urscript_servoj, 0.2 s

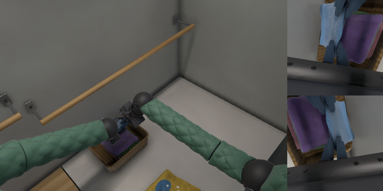R joints 37 -10 -36 63 28 -67 -90, 889 262 138, 28 48 -83, 74 44 50, 8. L joints 78 49 -114 96 37 -43 14, 851 329 137, 55 1 -83, -75 -44 -50, 8. Torso joints 935. Base. Camera 130 243 1037, 71 -9 -70, -21 -97 -10
servoj([0.6465, -0.1663, -0.6212, 1.1042, 0.4899, -1.1741, -1.5762]) # right
rq_move(235) # right
servoj([1.3637, 0.8584, -1.9983, 1.6699, 0.6377, -0.7569, 0.2519]) # left
rq_move(237) # left
set_torso([0.935])
set_base([0.000, 0.000, 0.0000])

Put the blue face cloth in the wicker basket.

servoj([0.6332, -0.1565, -0.6244, 1.1210, 0.4927, -1.2015, -1.5670]) # right
rq_move(242) # right
servoj([1.3526, 0.8602, -1.9953, 1.6816, 0.6568, -0.7566, 0.2591]) # left
rq_move(246) # left
set_base([0.000, 0.000, -0.0001])
